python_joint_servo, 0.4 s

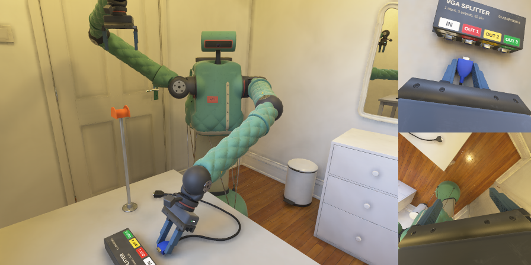R joints 13 123 18 112 -47 103 -151, 485 -491 569, 0 0 -100, 0 -100 0, 110. L joints 90 -8 -115 43 116 -39 -12, 1021 -309 18, 32 -48 -82, -83 -55 0, 35. Torso joints 553. Camera 1591 -264 552, -94 9 -32, 9 100 0
right.servo_j([0.220, 2.146, 0.311, 1.954, -0.827, 1.796, -2.642])
right.gripper.move(0.110)
left.servo_j([1.572, -0.141, -2.001, 0.752, 2.019, -0.673, -0.212])
left.gripper.move(0.035)
torso.move(0.553)

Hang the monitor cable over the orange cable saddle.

left.servo_j([1.576, -0.140, -2.000, 0.756, 2.018, -0.674, -0.209])
left.gripper.move(0.050)
